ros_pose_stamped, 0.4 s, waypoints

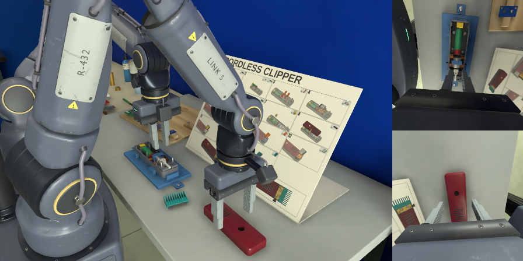R 348 -299 40, 0 0 -100, -100 2 0, 68. L 339 -18 87, 1 0 -100, 100 0 1, 20. Base. Camera 17 -665 469, 50 74 -44, 82 -57 -3
right_pose: {position: {x: 0.3482, y: -0.2994, z: 0.0400}, orientation: {x: 0.700, y: -0.714, z: 0.000, w: 0.000}}
right_gripper: {position: 0.0677}
left_pose: {position: {x: 0.3393, y: -0.0184, z: 0.0867}, orientation: {x: 0.706, y: 0.708, z: 0.001, w: 0.003}}
left_gripper: {position: 0.0198}
base: {forward: 0.0000, left: 0.0000, turn_left: 0.000}

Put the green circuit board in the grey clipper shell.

right_pose: {position: {x: 0.3484, y: -0.2987, z: 0.0402}, orientation: {x: 0.700, y: -0.714, z: 0.001, w: 0.001}}
left_pose: {position: {x: 0.3664, y: 0.1010, z: 0.0954}, orientation: {x: 0.687, y: 0.727, z: 0.001, w: -0.001}}
left_gripper: {position: 0.0258}
